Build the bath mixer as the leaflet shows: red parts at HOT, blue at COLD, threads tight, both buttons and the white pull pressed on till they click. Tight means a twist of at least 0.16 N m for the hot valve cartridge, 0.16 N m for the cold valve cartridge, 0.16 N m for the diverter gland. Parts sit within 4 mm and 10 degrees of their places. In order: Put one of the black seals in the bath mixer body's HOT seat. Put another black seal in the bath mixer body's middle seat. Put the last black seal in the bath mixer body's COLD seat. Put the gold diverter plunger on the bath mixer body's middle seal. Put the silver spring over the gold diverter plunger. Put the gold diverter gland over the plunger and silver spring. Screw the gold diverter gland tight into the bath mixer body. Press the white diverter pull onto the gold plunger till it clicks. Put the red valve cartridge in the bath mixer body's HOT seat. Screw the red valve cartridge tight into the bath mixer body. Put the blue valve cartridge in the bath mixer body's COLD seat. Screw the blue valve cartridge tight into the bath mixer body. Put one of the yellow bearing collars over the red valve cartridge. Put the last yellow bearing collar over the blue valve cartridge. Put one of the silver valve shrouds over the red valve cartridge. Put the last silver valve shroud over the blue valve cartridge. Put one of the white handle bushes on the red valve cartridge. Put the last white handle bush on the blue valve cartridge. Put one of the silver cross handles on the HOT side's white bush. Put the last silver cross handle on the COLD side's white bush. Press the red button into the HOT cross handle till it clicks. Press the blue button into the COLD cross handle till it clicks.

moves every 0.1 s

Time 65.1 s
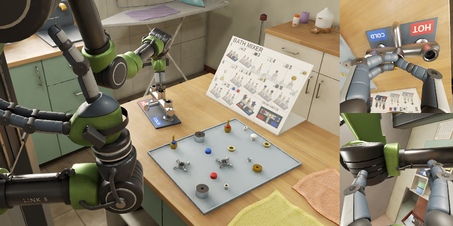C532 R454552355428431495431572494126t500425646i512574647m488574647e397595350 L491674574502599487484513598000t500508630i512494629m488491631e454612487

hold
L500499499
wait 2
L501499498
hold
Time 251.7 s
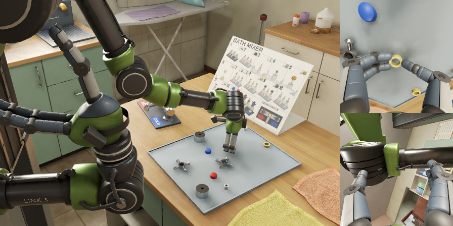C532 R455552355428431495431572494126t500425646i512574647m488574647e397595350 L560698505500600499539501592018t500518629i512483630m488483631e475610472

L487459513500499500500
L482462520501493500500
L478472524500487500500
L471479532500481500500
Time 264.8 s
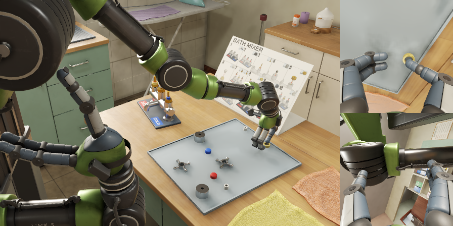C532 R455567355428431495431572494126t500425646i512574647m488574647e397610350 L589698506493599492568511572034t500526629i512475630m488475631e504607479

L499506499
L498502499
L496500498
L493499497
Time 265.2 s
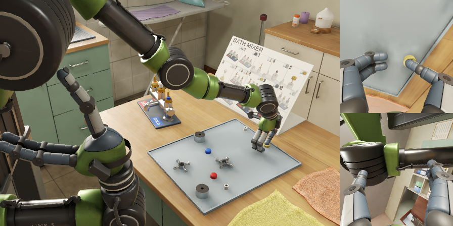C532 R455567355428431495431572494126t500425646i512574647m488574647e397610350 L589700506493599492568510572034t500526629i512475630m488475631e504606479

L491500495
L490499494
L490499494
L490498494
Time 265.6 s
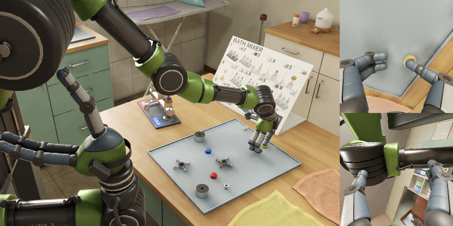C532 R455567355428431495431572494126t500425646i512574647m488574647e397610350 L586700504493599492568510572034t500526629i512475630m488475631e500611478

L492493496
L497486499
L504480505502500498500
L511477511504499496500
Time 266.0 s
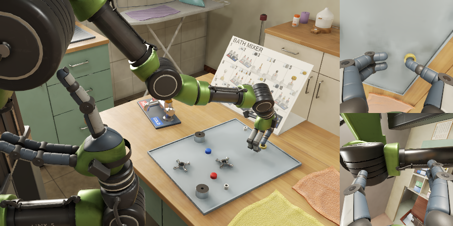C532 R455567355428431495431572494126t500425646i512574647m488574647e397610350 L585696504494600493568509572034t500526629i512475630m488475631e496613477

L514479515506499495500
L514483515506500495500
L510490510504500496500
hold
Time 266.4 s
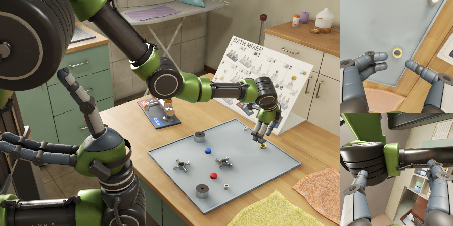C532 R455567355428431495431572494126t500425646i512574647m488574647e397610350 L590690509499600499568501573034t500526629i512475630m488475631e497613477

L501498501501500499500
L499499500
hold
hold
L499506500
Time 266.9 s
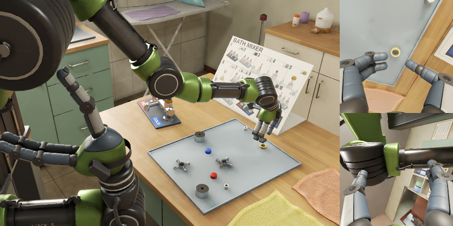C532 R455567355428431495431572494126t500425646i512574647m488574647e397610350 L590690509500600500568500573034t500526629i512475630m488475631e497613477

L499513500
L499522500
L500526500
L499524500
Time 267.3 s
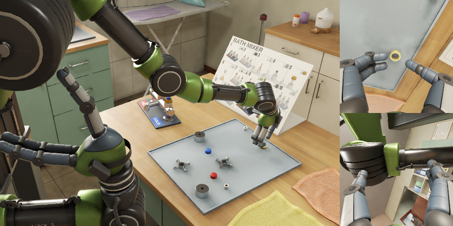C532 R455567355428431495431572494126t500425646i512574647m488574647e397610350 L590697509500600500568500573034t500526629i512475630m488475631e500610478

L499517500
L498509499
L499503499
hold
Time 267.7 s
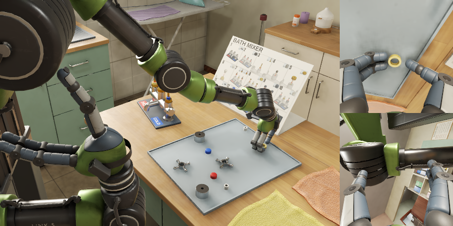C532 R455567355428431495431572494126t500425646i512574647m488574647e397610350 L590701509500600500568500573034t500526629i512475630m488475631e502608479

hold
Lt500500501
Lt500496501i500504500m500504500
Li500505500m500505500
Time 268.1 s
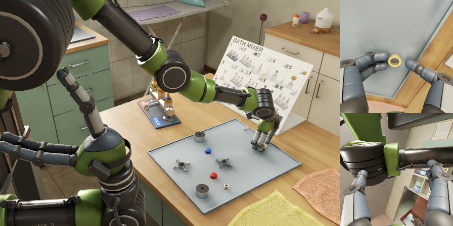C532 R455567355428431495431572494126t500425646i512574647m488574647e397610350 L591701509500600500568500573030t500525630i512477630m488477631e502608479

Lt500495500i500505500m500505500
Lt500495500i500505500m500505500
Lt500495500i500505500m500505500
Lt500495500i500505500m500505500
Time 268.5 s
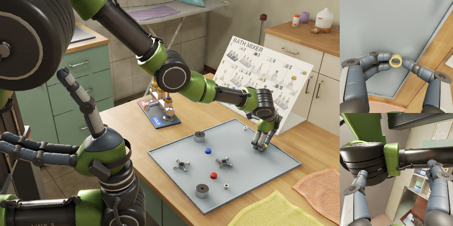C532 R455567355428431495431572494126t500425646i512574647m488574647e397610350 L591701509500600500568500573019t500519629i512483631m488483631e502608478

Lt500501500i500505500m500502500
Lt500499499i500501499m500501499
Lt500496498i500502498m500502498
Lt500495498m500503498
hold
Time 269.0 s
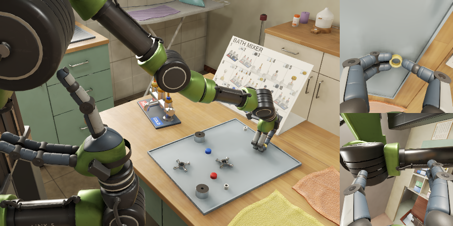C532 R455567355428431495431572494126t500425646i512574647m488574647e397610350 L590701509500600500568500573018t500519629i512483630m488483630e502608478

Li500503499
hold
L499498500
L499495500
L499487500
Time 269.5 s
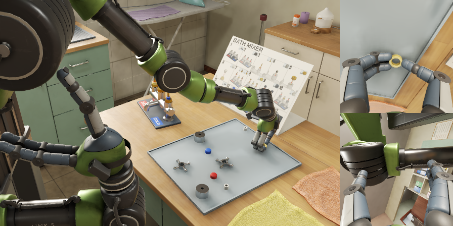C532 R455567355428431495431572494126t500425646i512574647m488574647e397610350 L590701509500600500568500573018t500518629i512483631m488483630e502608478

L498478501
L491466504
L482457509500499500500
L467458517500496500500
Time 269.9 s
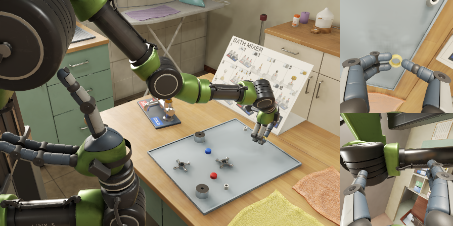C532 R455567355428431495431572494126t500425646i512574647m488574647e397610350 L588691511500600500568500573018t500518629i512483631m488483630e495614477

L455464523500492500500
L446472528500490500500
L444475530500490500500
L442477532500491501500
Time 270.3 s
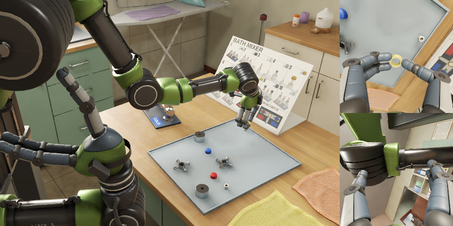C532 R454567355428431495431572494126t500425646i512574647m488574647e397610350 L572680519501600500561499580018t500518629i512483631m488483630e479622477

L443477532500491501500
L442477531500491501500
L442477531500491501500
L442477531500491501500
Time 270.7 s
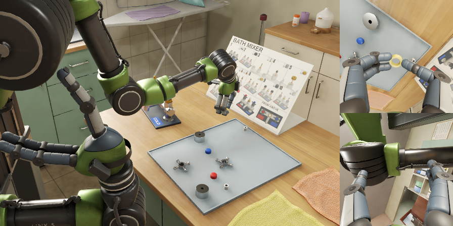C532 R455567355428431495431572494126t500425646i512574647m488574647e397610350 L553673530501600500552500586018t500518629i512483631m488483630e466627476

L443477531500491501500
L443477530500491501500
L443477530500491500500
L443478530500491500500
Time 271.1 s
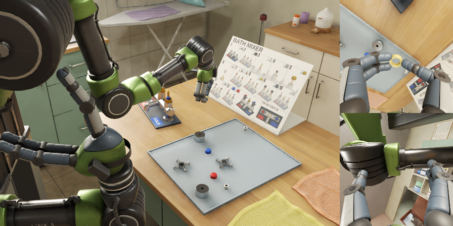C532 R454567355428431495431572494126t500425646i512574647m488574647e397610350 L533665540501600499542500591018t500518629i512483631m488483630e458629475

L443478531500491501500
L443477531500491501500
L443478530501491501500
L446485528501492501500
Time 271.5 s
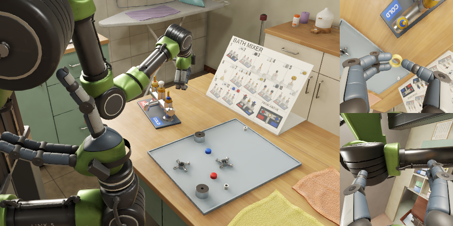C532 R454567355428431495431572494126t500425646i512574647m488574647e397610350 L514657551501600499533500595018t500518629i512483631m488483630e452630475

L452495525500493501500
L466508518500495501500i500504498
L481517510
L493517503
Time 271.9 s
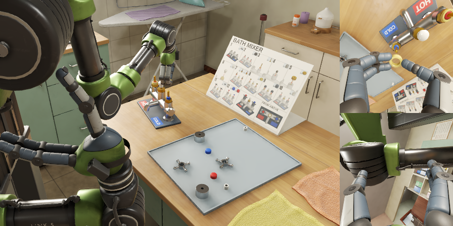C532 R454567355428431495431572494126t500425646i512574647m488574647e397610350 L500658558500600499526501597018t500518629i512483630m488483630e449630474

L499510500
hold
hold
L500500499
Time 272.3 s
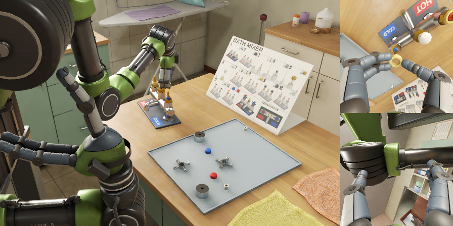C532 R454567355428431495431572494126t500425646i512574647m488574647e397610350 L500661558500600500526500597018t500518629i512483630m488483630e449630473

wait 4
L500500499
hold
hold
L500506499500500501500
L501513499499500503500
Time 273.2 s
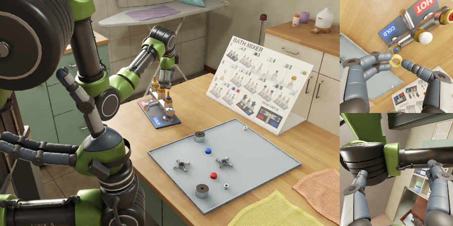C532 R454567355428431495431572494126t500425646i512574647m488574647e397610350 L500662558499600500526500597018t500518629i512483630m488483630e449630473

L501521498
L501524499
L500525499
L499523499
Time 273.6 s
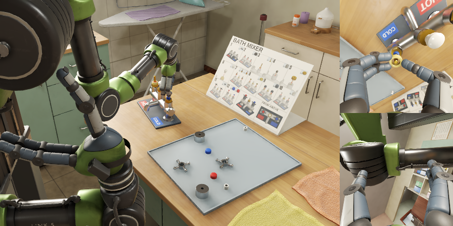C532 R454567355428431495431572494126t500425646i512574647m488574647e397610350 L501670558497600499526502597018t500518629i512483630m488483630e449630473

L499518499
L499512499
L499509499
L500507500
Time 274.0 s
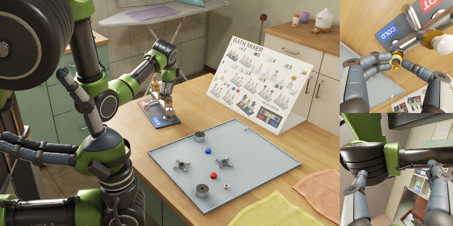C532 R454567355428431495431572494126t500425646i512574647m488574647e397610350 L501675558497600499526502597018t500518629i512483630m488483630e448630472

hold
hold
L500500499
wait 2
Lt500499500i500502499m500501500
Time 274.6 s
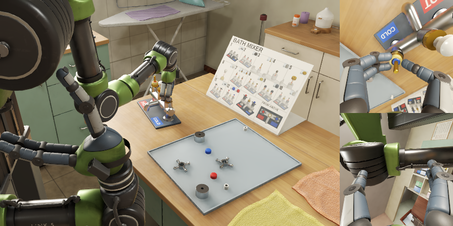C532 R454567355428431495431572494126t500425646i512574647m488574647e397610350 L501676558497600499526502597018t500518629i512483630m488483630e448630472

Lt500499500i500501500m500500501
Lt500501500i500498500m500498500
Lt500503500i500497500m500497500
Lt500504500i500496500m500496500
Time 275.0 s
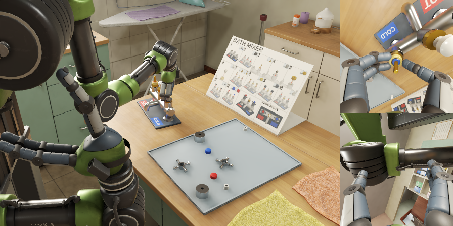C532 R454567355428431495431572494126t500425646i512574647m488574647e397610350 L501676558497600499526502597021t500520629i512482631m488482631e448630472

Lt500509500i500491500m500492500
Lt500511500i500488500m500488500
hold
hold
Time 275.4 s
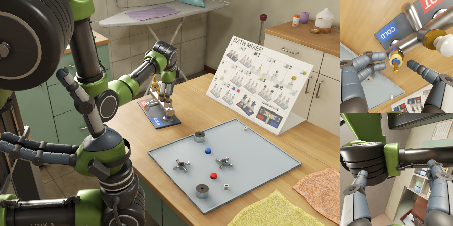C532 R454567355428431495431572494126t500425646i512574647m488574647e397610350 L501676558497600499526502597043t500531629i512471631m488471631e448630471

hold
L499495500
L499487500
L504477494
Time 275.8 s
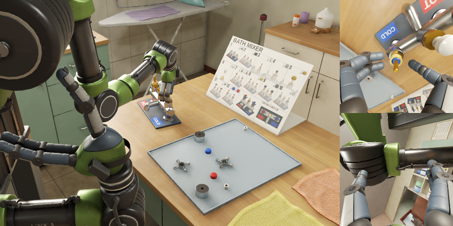C532 R454567355428431495431572494126t500425646i512574647m488574647e397610350 L501675558497600499526502597046t500532629i512469631m488469631e448630472

L512469485
L522474472
L531489461500500499500
L537505452500500499500
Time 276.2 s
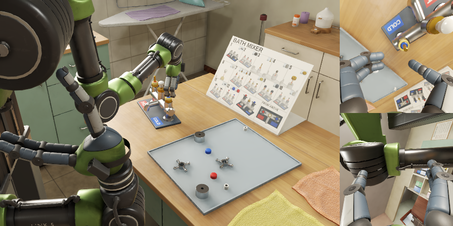C532 R454567355428431495431572494126t500425646i512574647m488574647e397610350 L507667550498600499526501597046t500532629i512469631m488469631e448630471

L540513449
L541516449500500499500
L540517449500500498500
L538520452
